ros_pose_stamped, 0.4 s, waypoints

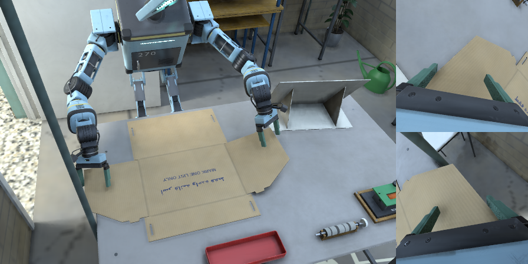R 780 -383 13, 57 -3 -82, -41 -88 -26, 110. L 773 384 85, 47 18 -86, 54 -83 13, 110. Base. Camera 1626 -221 1108, -67 21 -71, 27 96 3
right_pose: {position: {x: 0.7798, y: -0.3828, z: 0.0128}, orientation: {x: -0.923, y: 0.242, z: -0.294, w: 0.061}}
right_gripper: {position: 0.1100}
left_pose: {position: {x: 0.7733, y: 0.3843, z: 0.0852}, orientation: {x: -0.920, y: -0.292, z: -0.262, w: 0.014}}
left_gripper: {position: 0.1100}
base: {forward: 0.0000, left: 0.0000, turn_left: 0.000}

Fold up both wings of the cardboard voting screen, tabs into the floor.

right_pose: {position: {x: 0.7799, y: -0.3825, z: 0.0127}, orientation: {x: -0.922, y: 0.244, z: -0.294, w: 0.063}}
left_pose: {position: {x: 0.7730, y: 0.4017, z: 0.0546}, orientation: {x: -0.918, y: -0.289, z: -0.267, w: 0.035}}
base: {forward: 0.0000, left: -0.0001, turn_left: 0.000}
